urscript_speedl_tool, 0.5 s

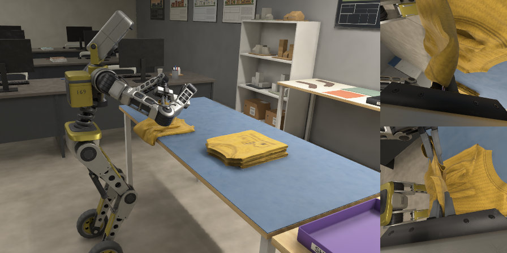R -98 518 1795, -52 72 47, 84 32 45, 6. L -144 517 1881, 10 71 -70, 84 32 44, 7. Base. Camera 646, 1 32 95, 100 -3 0

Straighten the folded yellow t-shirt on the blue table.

speedl(in_tool([-0.038, 0.076, 0.045, 0.18, 0.00, 0.14]), a=5) # right
rq_move(239) # right
speedl(in_tool([0.039, 0.076, 0.044, 0.17, 0.00, -0.15]), a=5) # left
rq_move(241) # left
set_base([0.000, 0.000, 0.000])
